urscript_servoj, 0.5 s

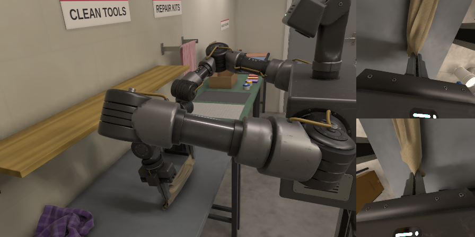R joints 103 20 -118 100 -62 20 -101, 489 -143 61, -18 10 -98, 98 2 -18, 3. L joints 106 17 -121 101 -57 21 -96, 485 125 61, -18 -11 -98, -98 -1 18, 3. Torso joints 735. Base. Camera 128 759 637, 38 -84 -38, -92 -38 -8
servoj([1.8058, 0.3514, -2.0510, 1.7438, -1.0763, 0.3509, -1.7605]) # right
rq_move(249) # right
servoj([1.8429, 0.3019, -2.1109, 1.7608, -0.9884, 0.3632, -1.6669]) # left
rq_move(249) # left
set_torso([0.735])
set_base([0.000, 0.000, 0.0000])

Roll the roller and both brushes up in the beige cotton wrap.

servoj([1.7828, 0.3422, -2.0632, 1.7055, -1.0707, 0.3610, -1.7878]) # right
rq_move(254) # right
servoj([1.8176, 0.2893, -2.1233, 1.7201, -0.9841, 0.3742, -1.6919]) # left
rq_move(255) # left
set_base([0.000, 0.000, 0.0002])
